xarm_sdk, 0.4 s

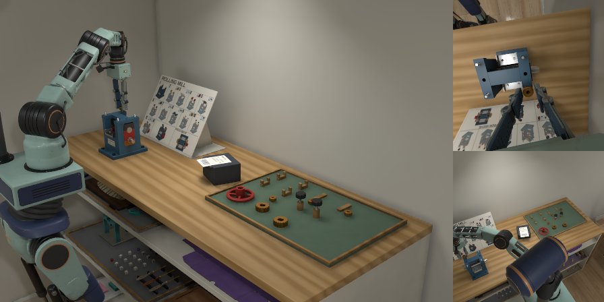R 531 435 194, 1 0 -100, -13 99 0, 32. Base. Camera -521 -1574 830, 59 72 -36, 77 -63 -1
arm.set_servo_cartesian([531.2, 435.2, 193.8, 179.8, 0.5, -172.8])
arm.set_gripper_position(198)
base.move(0.0, 0.0, 0.0)

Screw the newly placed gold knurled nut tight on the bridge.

arm.set_servo_cartesian([531.4, 435.6, 193.5, 179.8, 0.4, -162.1])
arm.set_gripper_position(87)
base.move(0.0, -0.2, 0.0)
